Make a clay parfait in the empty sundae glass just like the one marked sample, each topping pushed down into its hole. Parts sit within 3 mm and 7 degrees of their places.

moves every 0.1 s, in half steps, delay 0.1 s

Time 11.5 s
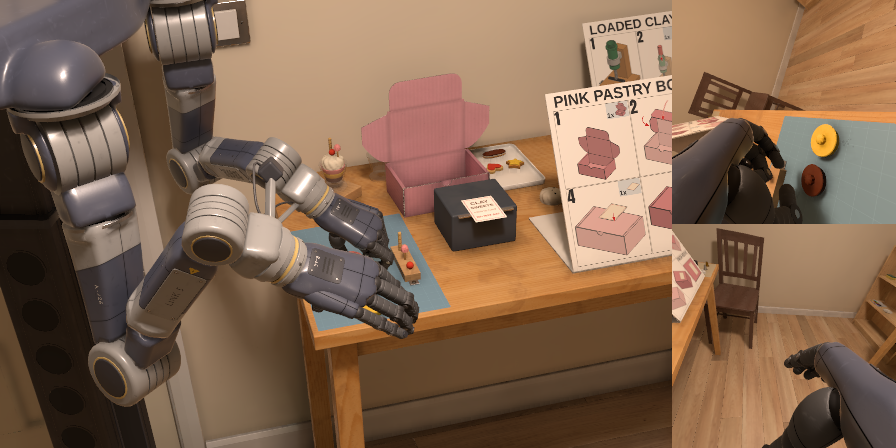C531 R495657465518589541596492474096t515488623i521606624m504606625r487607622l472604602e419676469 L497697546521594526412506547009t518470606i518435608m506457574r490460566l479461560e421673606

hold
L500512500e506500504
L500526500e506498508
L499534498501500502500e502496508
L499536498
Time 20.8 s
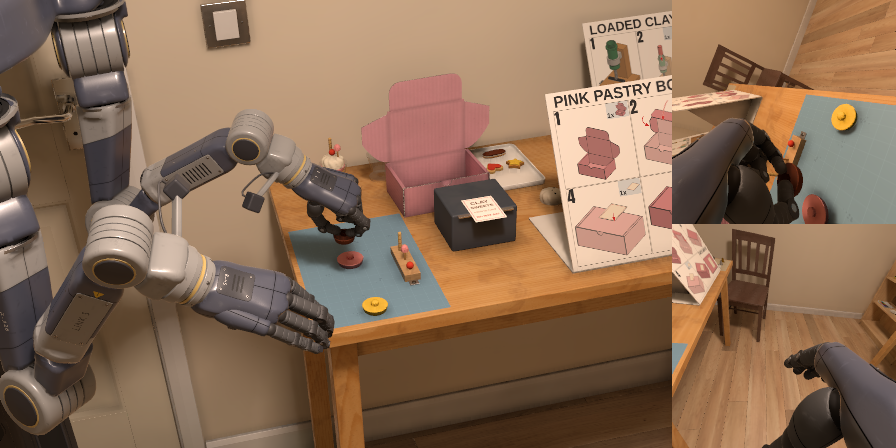C531 R469657460516589542598492481096t515488623i521606624m504606625r487607622l472604602e393676458 L488686554515594529405505532002t517466606i518443608m507456565r490458558l478459552e392677566

L495490527500498500500
L494484552500494500500
L495478576500492500500
L493474590500490500500
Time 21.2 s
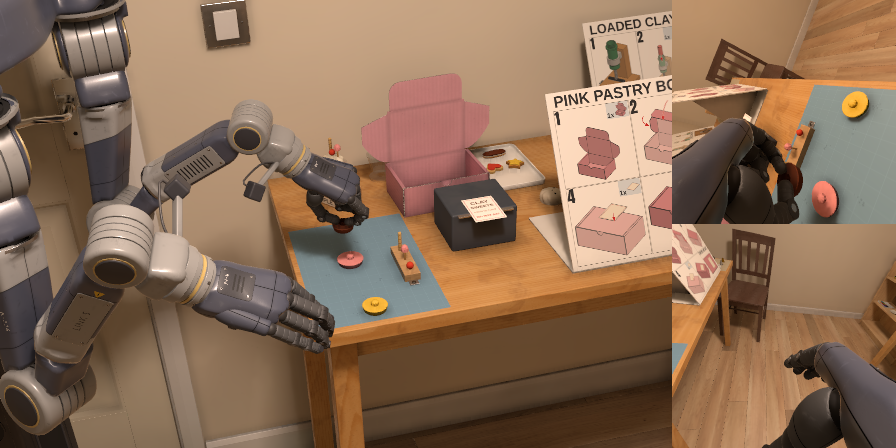C531 R469657460516589542598492481096t515488623i521606624m504606625r487607622l472604602e393676458 L488683562514594530405505530002t517466606i518443608m507456565r490458558l478459552e392677567

L492472597500490500500
L489470601500490500500
L487468602500490500500e546490453
L489468601502490499500e564486449
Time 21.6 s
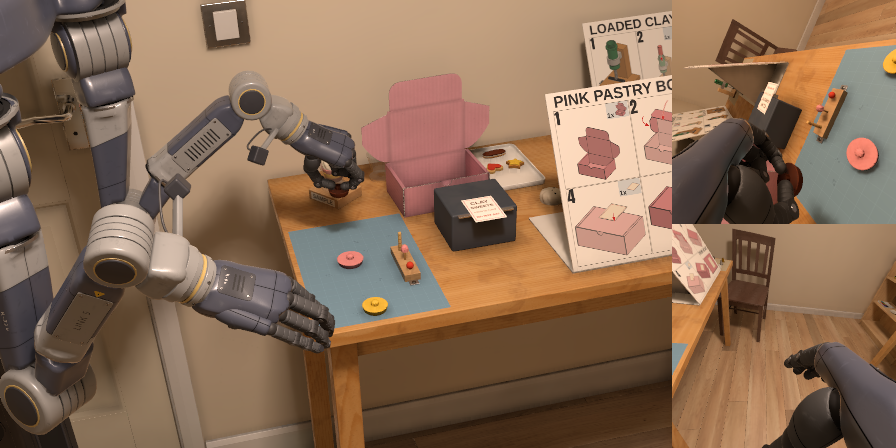C531 R469657460516589542598492481096t515488623i521606624m504606625r487607622l472604602e393676458 L486677584512595530403505522002t517466606i518443608m507456565r490458558l478459552e396677563

L489472601502490499500e580482459
L490474603500490500500e592476475
L491474605500490500500e598470492
L492478604502490499500e596468511
